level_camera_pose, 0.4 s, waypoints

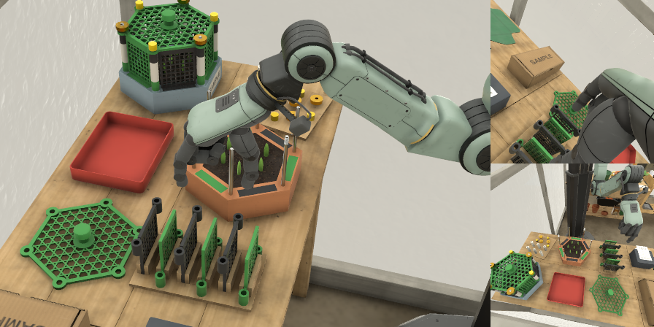R -28 786 843, -3 100 -1, -100 -3 -1, 56, tips 20 4 149, 20 107 150, 8 52 90, -13 48 80. Camera 1038, 2 67 75, 100 -3 0
R493696461497600499400497499056t500500500i500500500m500500500r500500500

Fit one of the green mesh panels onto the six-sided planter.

R509713460495600501405495531033t500517500i500484500m500499501
